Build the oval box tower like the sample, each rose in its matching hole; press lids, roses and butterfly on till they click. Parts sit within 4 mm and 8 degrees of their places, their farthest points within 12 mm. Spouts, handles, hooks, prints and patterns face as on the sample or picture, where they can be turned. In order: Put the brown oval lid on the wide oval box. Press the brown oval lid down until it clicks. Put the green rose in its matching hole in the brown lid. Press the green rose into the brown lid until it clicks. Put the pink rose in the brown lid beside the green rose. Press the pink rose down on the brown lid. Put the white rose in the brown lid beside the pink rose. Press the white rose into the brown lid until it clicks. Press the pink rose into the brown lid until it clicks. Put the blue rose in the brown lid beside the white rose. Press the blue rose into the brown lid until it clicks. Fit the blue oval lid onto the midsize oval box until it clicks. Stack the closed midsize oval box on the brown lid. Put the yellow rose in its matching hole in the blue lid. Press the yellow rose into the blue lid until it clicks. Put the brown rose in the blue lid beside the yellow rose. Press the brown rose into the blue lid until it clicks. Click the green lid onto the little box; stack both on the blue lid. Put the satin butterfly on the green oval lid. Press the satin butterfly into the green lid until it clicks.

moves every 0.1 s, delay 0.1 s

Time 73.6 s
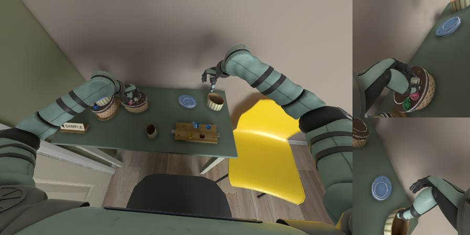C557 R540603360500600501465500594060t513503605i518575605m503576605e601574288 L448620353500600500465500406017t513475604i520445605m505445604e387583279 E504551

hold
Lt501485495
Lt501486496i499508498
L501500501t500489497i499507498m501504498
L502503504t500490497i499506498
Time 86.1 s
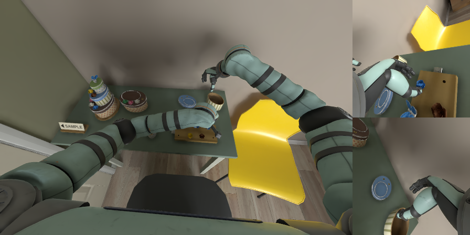C557 R540603360500600501465500594060t513503605i518575605m503576605e601574288 L542632321500600500433500426032t513483604i520438605m505439605e453599296 E504551

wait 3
L498499499
hold
L498498499
hold
hold
L499505499
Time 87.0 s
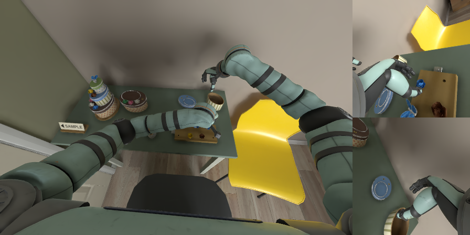C557 R540603360500600501465500594060t513503605i518575605m503576605e601574288 L542632321500600500433500426032t513483604i520438605m505439605e453599296 E504551

L499511500
L499512500
L500510499
L500506499500499500500
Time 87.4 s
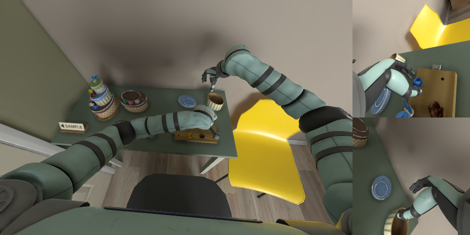C557 R540603360500600501465500594060t513503605i518575605m503576605e601574288 L542636321500600500433500426032t513483604i520438605m505439605e453600295 E504551

hold
hold
Lt499497500i500502500m500502500
L499498499t499495500i500504500m500504500
hold
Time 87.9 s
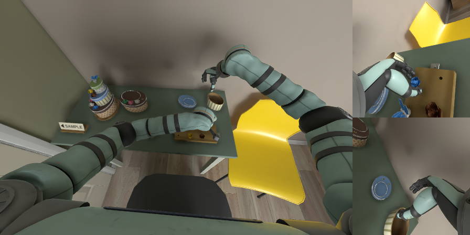C557 R540603360500600501465500594060t513503605i518575605m503576605e601574288 L542638321500600500434500425030t513482604i520439605m505440605e453601294 E504551

Lt500496500i500504500m500504500
Lt500496500i500504500m500504500
Lt500499500i499500500m500500501
Lt501493498i499502499m500502499
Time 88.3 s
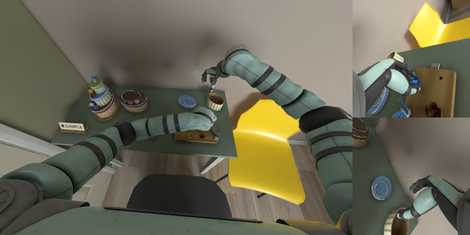C557 R540603360500600501465500594060t513503605i518575605m503576605e601574288 L542638321500600500434500425021t513477605i520444605m505444605e453601294 E504551

Lt501487496i499505499m500505498
Lt502483495i499508498m500507497
Lt501485495
Li499508498m500507498
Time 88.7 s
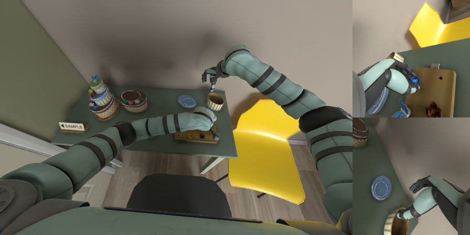C557 R540603360500600501465500594060t513503605i518575605m503576605e601574288 L542638321500600500434500425017t513474604i519445605m505445604e453601294 E504551

hold
hold
Lm500507497
L499497499
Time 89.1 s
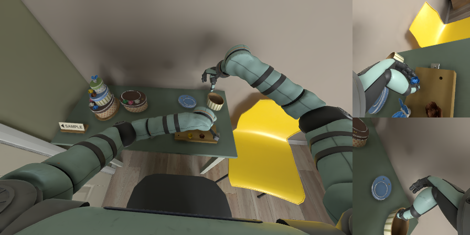C557 R540603360500600501465500594060t513503605i518575605m503576605e601574288 L542638321500600500434500425017t513474604i519445605m505445605e453601294 E504551

L499489499
L498480500
L494472502
L488467504
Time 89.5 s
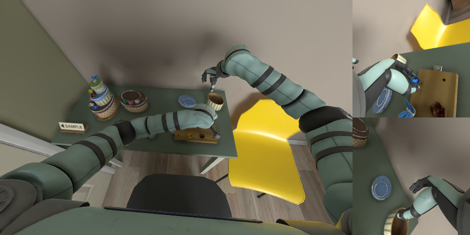C557 R540603360500600501465500594060t513503605i518575605m503576605e601574288 L542632322500600500434500425017t513474604i519445605m506445605e453600295 E504551

L475468510e480488512
L464473515500499500500e470488511
L462481516500494500500e471493506
L464488515500488500500
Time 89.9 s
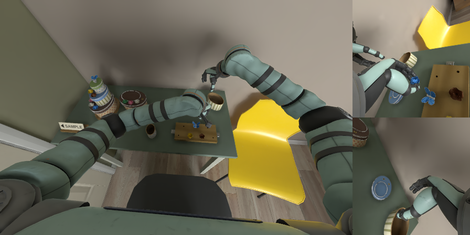C557 R540603360500600501465500594060t513503605i518575605m503576605e601574288 L530620327500600500435500424017t513474604i519445605m506445605e445595300 E504551

L465492514500484500500
L463495515500482500500
L458497518500483501500
L454498520500484501500
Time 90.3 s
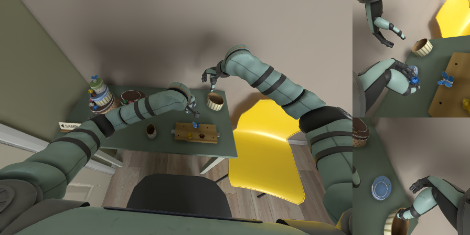C557 R540603360500600501465500594060t513503605i518575605m503576605e601574288 L514617334501600500455500410017t513474604i519445605m506445605e434595299 E504551

L451499521500484500500
L450500521500485500500
L451499521500486501500
L451499521500486501500
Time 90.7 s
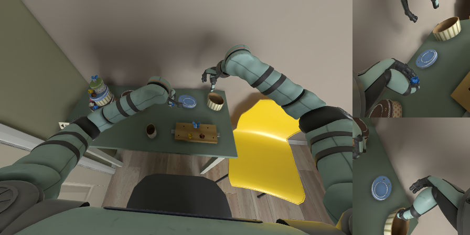C557 R540603360500600501465500594060t513503605i518575605m503576605e601574288 L493618344501600500477500403016t513474604i519445605m506445605e422595296 E504551

L451500521501486501500
L452500521501486500500
L454499520500485500500
L458499517500485501500
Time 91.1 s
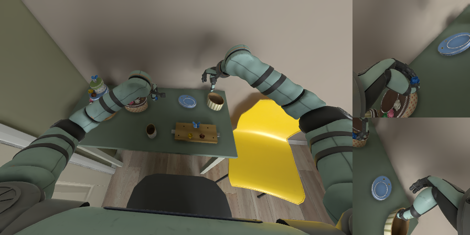C557 R540603360500600501465500594060t513503605i518575605m503576605e601574288 L472618354501600500499500400016t513474604i519445605m506445605e410593293 E504551

L466500514500488501500
L474500511500491500500
L479501508501495500500
L483502506501498501500e493495498
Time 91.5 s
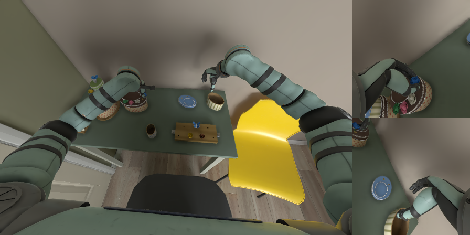C557 R540603360500600501465500594060t513503605i518575605m503576605e601574288 L458619361501600499515499401016t513474604i519445605m506445605e405591291 E504551

L491501503
Lt500486496
L500499499
hold
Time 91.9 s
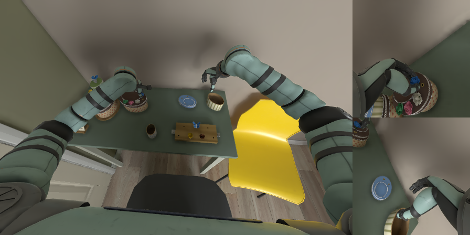C557 R540603360500600501465500594060t513503605i518575605m503576605e601574288 L454620362500600500516500401017t513475604i519445605m506445605e403590290 E504551

hold
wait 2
Lt500487496i500507498m499506498
L501498499
L502498499t500488496
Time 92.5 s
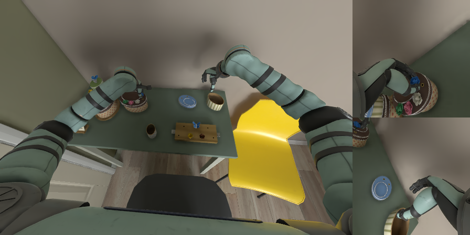C557 R540603360500600501465500594060t513503605i518575605m503576605e601574288 L454620362500600500516500401017t513475604i520445605m505445605e403590290 E504551

Li499506498
Lm500505498
hold
Lt501486496i499507498m500506498
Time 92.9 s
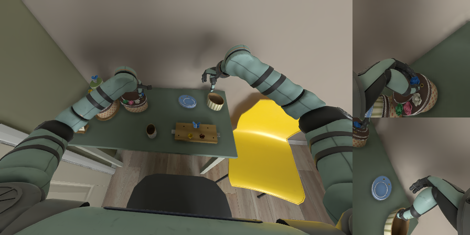C557 R540603360500600501465500594060t513503605i518575605m503576605e601574288 L454620362500600500516500401017t512475604i520445605m505445605e403590290 E504551

Lt502486496m500507498
L500502498t502485496i499508498
L499506498
L499507499
L499506499t501488496i499507498m500506498
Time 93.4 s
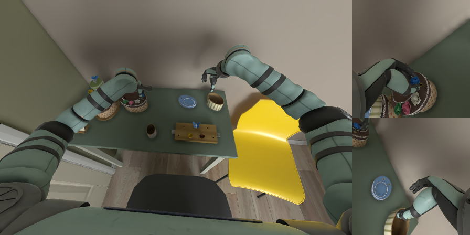C557 R540603360500600501465500594060t513503605i518575605m503576605e601574288 L454621362500600500516500401017t512475604i520445605m505445605e403591289 E504551

L500503498t501490497i499506498m500505498
Lt501492498i499505499m500504499
Lt501493498i499504499
Lm500503499
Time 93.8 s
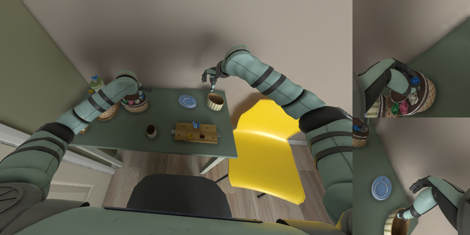C557 R540603360500600501465500594060t513503605i518575605m503576605e601574288 L454623362500600500516500401017t512475604i521446605m505445605e403591289 E504551

L500499499t501494498i499504499
L500502499
L500505499t500495499i499503499m500502499
L500503499t500498500i500501500m500501500
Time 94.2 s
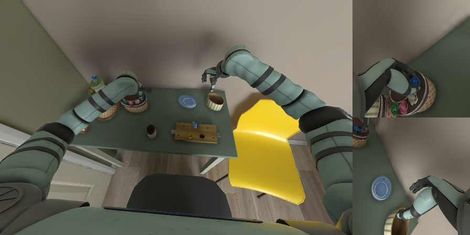C557 R540603360500600501465500594060t513503605i518575605m503576605e601574288 L454624362500600500516500401018t513476604i520445605m505445605e403592289 E504551

Lt499500500i500499500m500499500
Lt500501500i500498500m500498500
Lt500501500i500498500m500497500
Lt500502500i500497500m500497500
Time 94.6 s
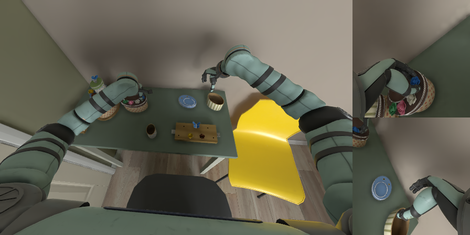C557 R540603360500600501465500594060t513503605i518575605m503576605e601574288 L454625362500600500516500401020t512477604i520444605m505444605e403592288 E504551

Lt500505500i500495500m500495500
Li500496500
hold
Lt500502500
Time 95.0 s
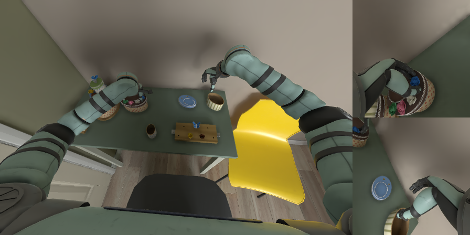C557 R540603360500600501465500594060t513503605i518575605m503576605e601574288 L454625362500600500516500401029t512481604i520440605m505439605e403592288 E504551

hold
L500493499
L500486499
L501482499
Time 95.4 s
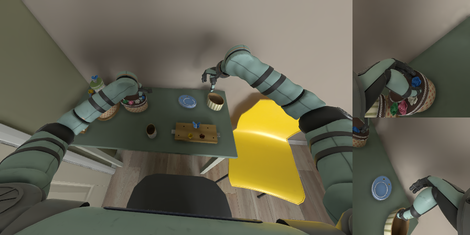C557 R540603360500600501465500594060t513503605i518575605m503576605e601574288 L454624362500600500516500401031t512483604i520439605m505438605e403592289 E504551

L500482500
L499487505
L499494510
L499499511
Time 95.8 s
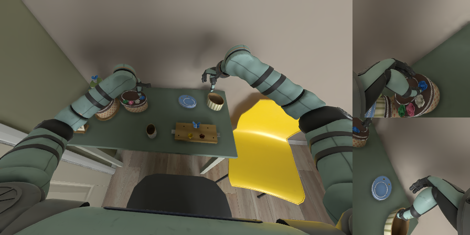C557 R540603360500600501465500594060t513503605i518575605m503576605e601574288 L454618364500600500516500401031t512483604i520439605m505438605e403589291 E504551

L498502510
L499504505
L500505501
L500505499
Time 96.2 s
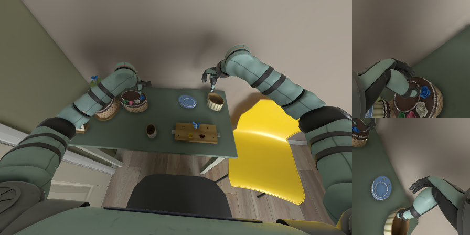C557 R540603360500600501465500594060t513503605i518575605m503576605e601574288 L453620368500600500516500401031t512483604i520439605m505438605e405589292 E504551

L500505498
L500504499
L500505499
L500508499
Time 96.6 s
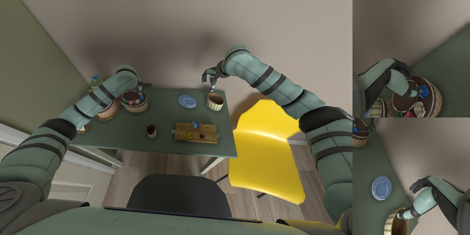C557 R540603360500600501465499594060t513503605i518575605m503576605e601574288 L453622368500600500516500401032t512483604i520439605m505438605e405590292 E504551

L499509499
Lt501500500
L499509500
Lt501501501
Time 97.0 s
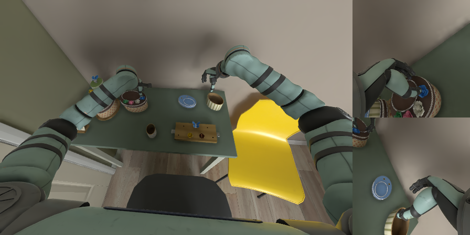C557 R540603361500600501465499594060t513503605i518575605m503576605e601574289 L453622369500600500516500401031t512483604i520439605m505438605e405590293 E504551

hold
hold
L498509500
L497508500
L498502499
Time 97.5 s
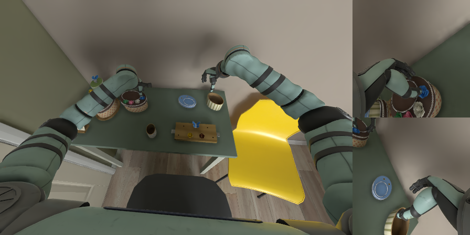C557 R540603361500600501465499594060t513503605i518575605m503576605e601574289 L453622369500600499516499401033t512484604i520439605m505438605e405590293 E504551

L499497499t501499501
L499497499
L500499498
L500501497t500498500
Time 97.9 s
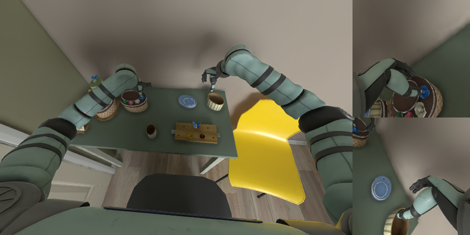C557 R540603360500600500465500594060t513503605i518575605m503576605e601574288 L453621368500600499516499401033t513484605i520439605m505438605e405590291 E504551

L500504498
L500506499
L499509500
L499511500
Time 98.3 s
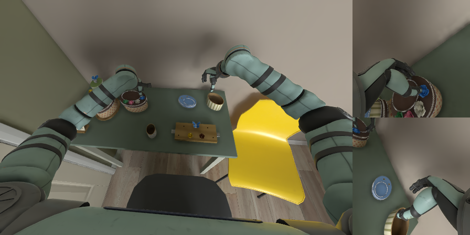C557 R540603361500600501465499594060t513503605i518575605m503576605e601574289 L453622369500600500516500401031t513482605i520439605m505438605e405590292 E504551

L499513500
Lt500501500
Lt500501500
hold
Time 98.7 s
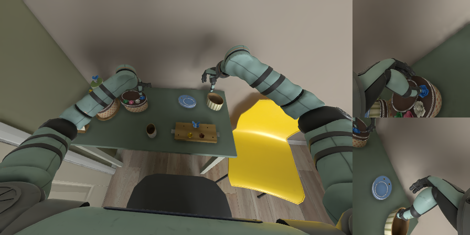C557 R540603361500600501465499594060t513503605i518575605m503576605e601574290 L453622369500600499516499401031t513482604i520439605m505438605e405590293 E504551

hold
R494503502t499498500i500503500m500503500 L498502499
R490506504500501500500t499492500i500509500m500509500 L498493499t500500501
R490507504501506500500t500487498i500513499m500514500 L499487500502501500500
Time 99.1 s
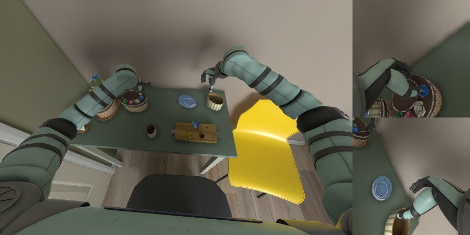C557 R539605361500600500465500594063t513502605i518577605m503577605e600574289 L453622368500600499516499401032t513483604i520439605m505438605e405590293 E504551

R492507501502512500500m500511500 L499483498501503500500
R492509499503515500500t500494499 L499483496501508500500
R490512500503516500500i500502500 L499484497501514500500
R488516503502517500500t500499500 L499485499500517500500
